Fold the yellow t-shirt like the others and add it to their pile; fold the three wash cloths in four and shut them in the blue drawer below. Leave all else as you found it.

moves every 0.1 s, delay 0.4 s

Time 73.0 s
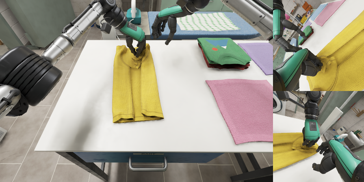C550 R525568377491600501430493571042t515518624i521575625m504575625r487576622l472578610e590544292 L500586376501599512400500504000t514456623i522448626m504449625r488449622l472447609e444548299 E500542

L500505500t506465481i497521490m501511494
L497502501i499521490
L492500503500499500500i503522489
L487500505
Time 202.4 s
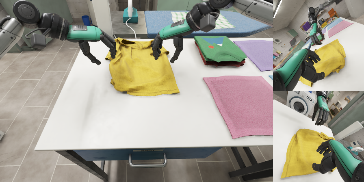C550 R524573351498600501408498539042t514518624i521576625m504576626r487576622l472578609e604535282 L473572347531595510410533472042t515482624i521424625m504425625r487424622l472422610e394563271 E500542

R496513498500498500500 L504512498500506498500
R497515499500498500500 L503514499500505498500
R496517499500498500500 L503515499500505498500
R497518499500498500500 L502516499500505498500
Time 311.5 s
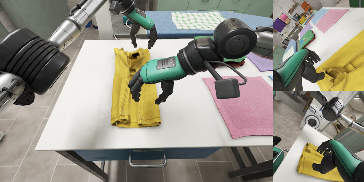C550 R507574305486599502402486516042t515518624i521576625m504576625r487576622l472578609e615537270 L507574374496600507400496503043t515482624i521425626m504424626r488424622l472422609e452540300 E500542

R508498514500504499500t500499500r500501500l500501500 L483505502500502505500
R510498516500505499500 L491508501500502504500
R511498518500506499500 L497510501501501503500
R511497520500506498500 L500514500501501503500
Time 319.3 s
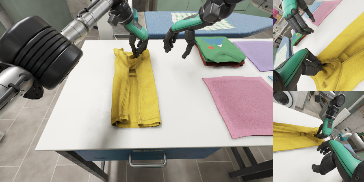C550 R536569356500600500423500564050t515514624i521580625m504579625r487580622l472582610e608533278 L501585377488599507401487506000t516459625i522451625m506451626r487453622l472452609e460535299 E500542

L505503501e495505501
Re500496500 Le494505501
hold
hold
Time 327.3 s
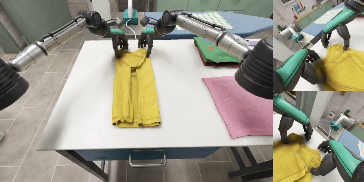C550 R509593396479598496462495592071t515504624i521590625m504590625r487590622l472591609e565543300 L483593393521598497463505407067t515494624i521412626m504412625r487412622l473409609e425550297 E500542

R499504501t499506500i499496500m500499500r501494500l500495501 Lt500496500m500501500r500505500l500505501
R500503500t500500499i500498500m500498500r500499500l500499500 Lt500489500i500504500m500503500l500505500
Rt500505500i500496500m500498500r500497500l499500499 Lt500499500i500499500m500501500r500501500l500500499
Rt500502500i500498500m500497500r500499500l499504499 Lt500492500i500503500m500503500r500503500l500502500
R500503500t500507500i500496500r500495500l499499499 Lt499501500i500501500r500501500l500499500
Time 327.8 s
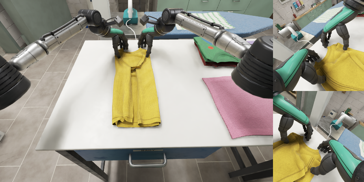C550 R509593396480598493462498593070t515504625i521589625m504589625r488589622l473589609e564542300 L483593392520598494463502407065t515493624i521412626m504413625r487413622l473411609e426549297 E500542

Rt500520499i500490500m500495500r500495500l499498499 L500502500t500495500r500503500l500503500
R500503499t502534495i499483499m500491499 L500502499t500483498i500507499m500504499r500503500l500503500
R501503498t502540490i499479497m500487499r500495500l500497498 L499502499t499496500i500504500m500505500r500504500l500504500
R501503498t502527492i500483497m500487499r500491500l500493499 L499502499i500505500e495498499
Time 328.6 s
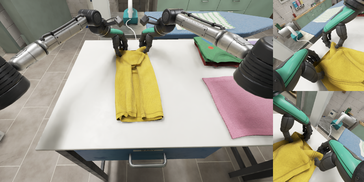C550 R509593395480598494462498592008t518545617i520563623m504574624r488579622l473579609e565542300 L483593392520598494463502407045t516480624i521420625m504421625r487421622l473419609e425549297 E500542

R502502496t498481504i500508502m500501501r500498500l500500499 L499501497t501491498i500508499m500507500r500508500l500507500
R502502495t499486502l500499500 L499501496t499505504i500501501r500509500l500507500
R502503495t499495501i500498500m500498500r500497500l500498500 L498501496t499507504l500505500
R502503496t499502500m501500500r500494500l500494500 L498501496t499510504i500499500r500503500
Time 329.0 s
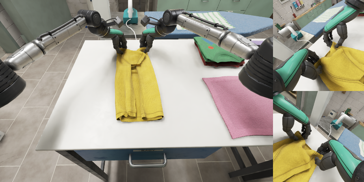C550 R509593394480598494462497592018t516536622i521566624m504571624r488574622l473574609e567542300 L482593391520598494463502407006t517454617i521436623m504429623r487424622l472424609e424549296 E500542

R502503495t500513497i500493498m500498499l500495500 L498501496t498513505i500498501m500501501
R502503495t501524493i500488497m500494499 L499501496t498515504i500497501
R502503495t503534486i500482494m500490497r500498500 L499501496t499509503i500498502r500503500l500502500
R503503495t503527487i499485495m500491497r500497500l500498500 L498501496t500501501i500499501r500505500l500504500
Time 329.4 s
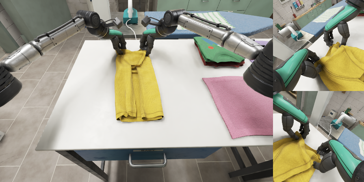C550 R510593393479598494462498593032t516524624i521571625m504572625r488572622l472573609e570542299 L482593389520598494463502407005t517456619i521438624m504433624r487433622l472431609e422549296 E500542

R503503495t502518491i499486496m500492498r500495500l500496500 L498501496t501487497i500506499m500503499
R503502495t502516492i499484495m500493498r500495500l500496500 L498501496t502475490i499514495m500507497l500503500
R503503495t502516492i500483494m501493498r500495500l500496500 L498501496t504468484i499518493m501510496r500502500l500502500
R503503495t502517491i500481493m501492498r500496500l500496500e506496499 L498501496t503476487i499514494m501509497r500503500l500502500
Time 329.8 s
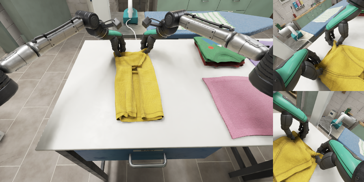C550 R511593391480598494462497592002t517547618i521562623m504565623r488568622l472569609e572542299 L481593388520598494463502407018t516467623i521434625m504434625r487435622l472433609e420550295 E500542

R503503495t502518491i499481493m501491498r500496500e506496499 L498501496l500502500
Ri498480493l500498500e504499499 L498501497i500517494m500507498l500502500
Rt502519490m500491497r500497500l500498500 Lt504478487i500518493m500508497r500502500l500502500
Rt502519489i499478492m500490496r500497500l500498500 Lr500502500
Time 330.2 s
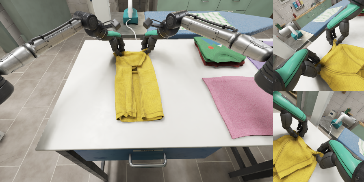C550 R511593389480598494462497592000t517549618i521563625m504563624r488562621l472564609e575542298 L480593386520598494463502407000t516453619i521439624m504439623r487438622l472437609e418550294 E500542

Rt502520489l500498500 Li498519493m500508497r500502500l500502500
Rm500490496r500498500l500498500 Lr500502500
Rt502521488i497478491 Lt503478487m500509497
Ri497477491m501489496r500498500l500498500 Lt504477487r500502500
Li499520492l500501500
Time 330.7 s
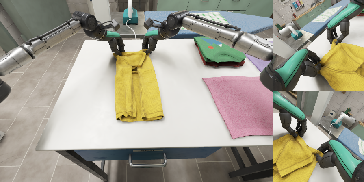C550 R512593388479598494462497592000t518549619i522562626m504562625r488558621l472560609e577541298 L480593385520598494463502407000t516451619i522439624m505440624r487441622l472440609e416550293 E500542

Lt504476486m500509496
Rt501522488 Lr500501500
hold
Rm500488495r500499500l500499500 Lm501509496
R500502498t501522487i494477490 L499500500
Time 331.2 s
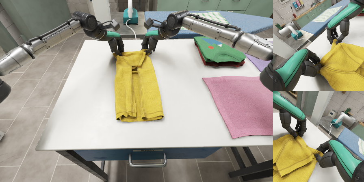C550 R512593388479598494462497592000t519550619i525561626m504561625r488555621l472557609e577541298 L480593385520598494463502407000t515451620i520439625m504440624r487444622l472442609e416550293 E500542

R501500498 L499498500501500500500
R501496497501500500500i497476490 L499494500502500499500
R502491497503500501500 L500489499503500499500i500521492
R502488496503500501500i501475490 L500486497503499499500
R501486495503500501500t502519489i498477491r500499500l500499500 L501484496504500499500t503482490i499518493m501508497l501501500
R501485494504500502500t501513494i499481493m501492497 L500484495504500498500t501489495i498513495m501506498r500501500
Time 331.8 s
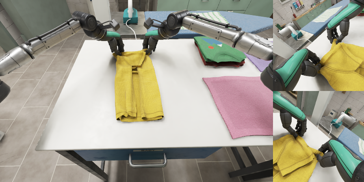C550 R512592388479598494462498592000t515551619i517563626m503561625r488554621l472556609e577541297 L480593385520598495463503407000t515451620i520438625m503440624r487444622l472442609e416550293 E500542

R500484493505500502500t501505498i500485495m501494498 L500484494505500498500t500495498i498510497m501504499
R501483491505500502500 L499483493505500498500
R501482489506500502500t500504498 L500481491506500498500m500504498
R502481489506500503500 L500481490506500497500e484495491
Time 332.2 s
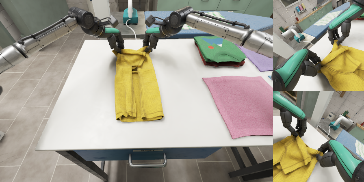C550 R512588386478598499462493592000t516551619i520562626m503560625r488554621l472556609e581539296 L480587384522598500463508407000t516451620i522439625m504441625r487444622l472442609e413549292 E500542

R502481489506500503500 L500482489506500497500
R501484490505500502500 L500484491505500498500t502490496i499512496m500505498
R501489492504499501500 L500489493504500499500t501493498i499510497
R501494496502499501500 L499493496502500499500
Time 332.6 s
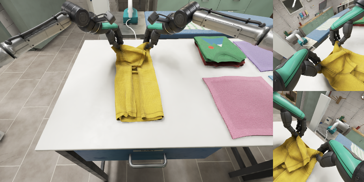C550 R512580383475597507463484591000t516550620i521562626m504560626r488553621l472555609e588537293 L480580381525597508464517408000t516452620i522440625m504441625r487445622l473443609e407549289 E500542

L500497498l500501500
Lt501493497r500501500
Li499511496
R500499499
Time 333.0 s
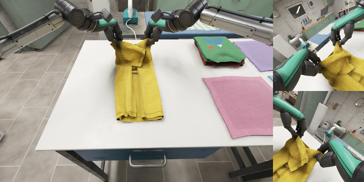C550 R513575380472595514463476590000t516550620i521561626m504560626r488553621l472555609e594536290 L480575378528595514464524410000t516451621i522440626m504441625r487445622l473443609e402547286 E500542

hold
hold
hold
hold
hold
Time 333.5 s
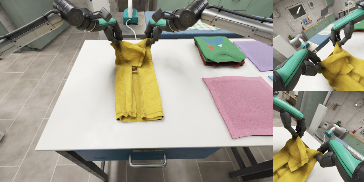C550 R513574379472595513463476590000t516550620i521561626m504560626r488553621l472555609e594536290 L480574378528595514464524410000t516451621i522439626m504441625r487446622l473444609e402547286 E500542

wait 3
R500498498502500501500 L500497498502500499500
R501495495504500502500 L500494495504500499500
R501491492507500502500e512497492 L500491492507500498500
R501487489508500503500 L500488490508500497500
R501486488509500504500 L499487489509500496500
R501487489509500504500 L500487490509500496500
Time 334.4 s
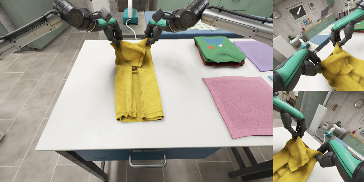C550 R513573379470594516463473589000t516550620i521561626m504560626r488553621l472555609e596536288 L480573377529594516465527410000t516451621i522440626m504441625r487446622l473444609e401548284 E500542

R501491491507500503500 L501490492507500497500t501491496i498512496m501506498
R500493494505500502500i499487496 L500493494505500498500t501493497i498511496m501505498
R500496497
L500499499501500500500
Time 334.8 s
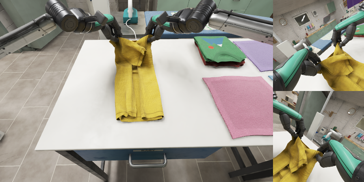C550 R513568375467591526464462586000t516549620i521561626m504560626r488553621l472555609e600536285 L481568374533591527466538414000t516451621i522440626m504441625r487446622l473444609e397548281 E500542

hold
hold
hold
hold
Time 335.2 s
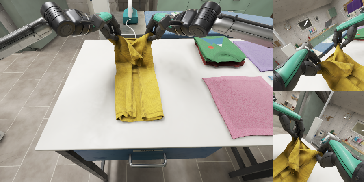C550 R513566373465588532465456583000t516549620i521561626m504560626r488553621l472555609e603537283 L481566372535588532467544416000t515451621i521439626m504441626r487446622l473444609e394549278 E500542

hold
hold
B493499500
B480498500
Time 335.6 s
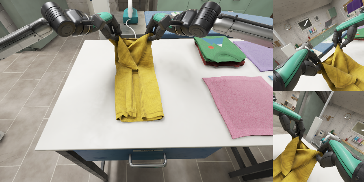C550 R513566373465588531465456583000t516549620i521561626m504560626r488553621l472555609e603537283 L481566372535588532467544416000t515451621i521439626m504441626r487446622l473444609e394549279 E500542

R501498497 L500498497 B464497501
B451497501
B442496501
B439495500
B442495501
B450496501
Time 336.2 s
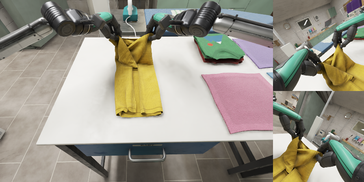C551 R513567373465588531465457583000t516549620i521561626m504560626r488553621l472555609e604536280 L481567371535588531467543416000t515451621i521439626m504441626r487446622l473444609e394549276 E500542

B461497501
B476498500
hold
hold
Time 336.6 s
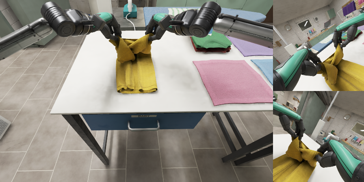C550 R513566373465588532465456583000t516549620i521561626m504560626r488553621l472555609e604537281 L481566372535588532467544417000t515451621i521439626m504441626r487446622l473444609e394549277 E500542

hold
hold
hold
hold
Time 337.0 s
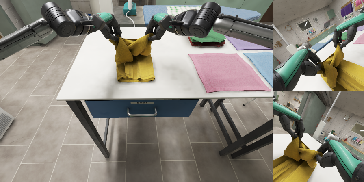C550 R513566374465588532465456583000t516549620i521561626m504560626r488553621l472555609e603537284 L481565372535588533467544417000t515451621i521439626m504441626r487446622l473444609e394550280 E500542

hold
hold
hold
hold
